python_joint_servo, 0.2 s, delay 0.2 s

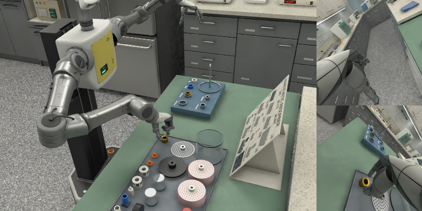R joints 31 79 -42 133 76 -48 -13, 514 -268 42, 14 -4 -99, 36 93 1, 20, tips 14 25 134, 17 76 135, 7 47 80, -11 43 71. L joints -6 80 38 131 73 -99 50, 443 539 275, -1 -1 -100, -93 -36 1, 104, tips 9 10 133, 25 -112 135, 7 -113 135, -11 -113 131. Torso joints 697. Base. Camera 888 -1304 954, -29 77 -56, 95 31 -7
right.servo_j([0.547, 1.376, -0.730, 2.323, 1.328, -0.840, -0.227])
right.gripper.move(0.020)
right.move_thumb(0.014, 0.025, 0.134)
right.move_index(0.017, 0.076, 0.135)
right.move_middle(0.007, 0.047, 0.080)
right.move_ring(-0.011, 0.043, 0.071)
left.servo_j([-0.102, 1.402, 0.656, 2.295, 1.272, -1.721, 0.877])
left.gripper.move(0.104)
left.move_thumb(0.009, 0.010, 0.133)
left.move_index(0.025, -0.112, 0.135)
left.move_middle(0.007, -0.113, 0.135)
left.move_ring(-0.011, -0.113, 0.131)
torso.move(0.697)
base.move(0.000, 0.000, 0.000)

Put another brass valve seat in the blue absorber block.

right.servo_j([0.530, 1.361, -0.743, 2.315, 1.297, -0.830, -0.230])
right.gripper.move(0.021)
right.move_thumb(0.015, 0.025, 0.134)
right.move_middle(0.007, 0.047, 0.079)
right.move_ring(-0.011, 0.044, 0.071)
